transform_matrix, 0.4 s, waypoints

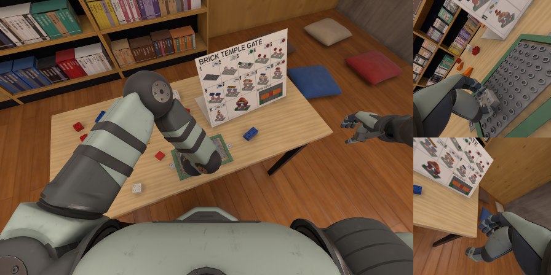R 388 -440 938, 0 1 -100, 98 -18 0, 44, tips 13 11 104, 18 67 105, 3 68 105, -10 68 102. L 384 67 743, -1 3 -100, -92 -39 0, 25, tips 12 -20 104, 19 -58 105, 4 -58 105, -8 -36 47. Base. Head 0 62. Camera 114 -2 1424, 47 0 -88, 0 -100 0
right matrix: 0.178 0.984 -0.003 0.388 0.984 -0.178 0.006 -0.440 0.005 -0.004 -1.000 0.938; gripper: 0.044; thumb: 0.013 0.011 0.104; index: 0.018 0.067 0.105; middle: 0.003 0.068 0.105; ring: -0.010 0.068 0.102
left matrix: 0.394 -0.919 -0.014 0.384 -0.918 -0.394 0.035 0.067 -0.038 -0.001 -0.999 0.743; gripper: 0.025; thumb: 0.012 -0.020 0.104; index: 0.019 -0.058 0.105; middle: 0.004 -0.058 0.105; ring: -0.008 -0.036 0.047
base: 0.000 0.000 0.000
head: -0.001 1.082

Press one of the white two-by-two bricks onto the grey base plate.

right matrix: 0.178 0.984 -0.005 0.388 0.984 -0.178 0.005 -0.440 0.004 -0.006 -1.000 0.937; gripper: 0.045
left matrix: 0.394 -0.919 -0.022 0.383 -0.918 -0.395 0.033 0.067 -0.039 0.007 -0.999 0.739; gripper: 0.011; thumb: 0.015 -0.048 0.094; index: 0.018 -0.044 0.101; middle: 0.004 -0.045 0.100; ring: -0.008 -0.035 0.047
